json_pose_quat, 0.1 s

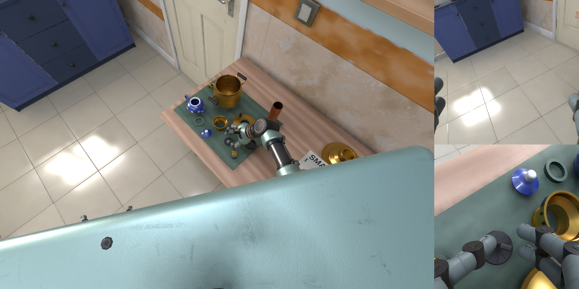R 482 -155 65, 35 46 -82, 94 -15 32, 21, tips 0 -20 145, 12 19 147, -12 19 147. L 251 374 103, 88 21 -42, 8 -95 -30, 126, tips 0 75 145, 12 -74 147, -12 -74 147. Base. Camera 110 -13 867, 40 -9 -91, -22 -98 0
{"right": {"position": [0.482, -0.155, 0.065], "rotation": [0.049, -0.697, -0.651, -0.297], "gripper": 0.021, "thumb": [0.000, -0.020, 0.145], "index": [0.012, 0.019, 0.147], "middle": [-0.012, 0.019, 0.147]}, "left": {"position": [0.251, 0.374, 0.103], "rotation": [0.151, -0.841, 0.043, -0.518], "gripper": 0.126, "thumb": [0.000, 0.075, 0.145], "index": [0.012, -0.074, 0.147], "middle": [-0.012, -0.074, 0.147]}, "base": [0.000, 0.000, 0.000]}

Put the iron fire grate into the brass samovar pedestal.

{"right": {"position": [0.482, -0.156, 0.058], "rotation": [0.049, -0.697, -0.650, -0.298], "thumb": [0.000, -0.019, 0.145], "index": [0.012, 0.018, 0.147], "middle": [-0.012, 0.018, 0.147]}, "left": {"position": [0.250, 0.374, 0.103], "rotation": [0.151, -0.840, 0.043, -0.519]}}
